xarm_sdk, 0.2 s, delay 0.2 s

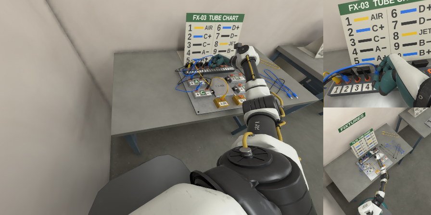R 557 -638 60, 41 57 -71, 82 -57 3, 2, tips 18 34 106, 18 57 108, 7 45 63, -10 43 56, -22 42 51. Base. Head -27 48. Camera 141 -41 487, 46 -30 -84, -45 -89 7
arm.set_servo_cartesian([557.2, -638.0, 60.0, 177.9, -44.5, 57.0])
arm.set_gripper_position(20)
arm.move_thumb(18.5, 33.9, 106.1)
arm.move_index(18.3, 57.4, 108.1)
arm.move_middle(6.8, 45.1, 62.5)
arm.move_ring(-9.8, 42.8, 55.6)
arm.move_little(-21.9, 42.1, 50.7)
base.move(0.0, 0.0, 0.0)
head.move(-26.9, 48.0)

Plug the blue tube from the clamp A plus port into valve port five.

arm.set_servo_cartesian([557.2, -637.6, 57.1, 178.0, -44.4, 56.9])
arm.set_gripper_position(0)
arm.move_thumb(19.5, 48.0, 98.5)
arm.move_index(21.2, 44.9, 100.6)
arm.move_middle(6.8, 45.1, 62.4)
arm.move_ring(-9.9, 43.1, 55.3)
arm.move_little(-21.5, 42.1, 50.7)
